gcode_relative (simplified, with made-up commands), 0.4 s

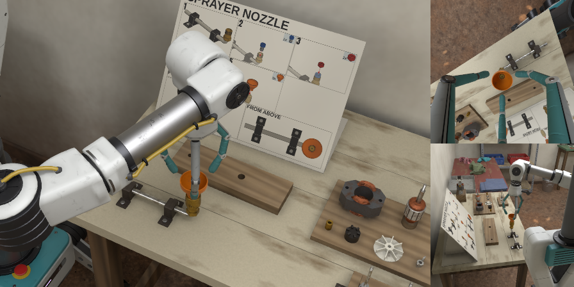R 542 17 145, 0 3 -100, -47 88 2, 70, tips 0 -41 199, 35 21 199, -36 21 199. Camera 890 -743 1123, -26 64 -73, 91 42 5

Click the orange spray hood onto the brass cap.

G91 G1 X-2.4 Y-1.4 Z41.3 A4.8 B-11.0 C-0.2 S94.2
M100 (thumb) 0.0 -6.3 0.3
M100 (index) 5.2 2.3 0.0
M100 (middle) -4.6 2.2 0.0
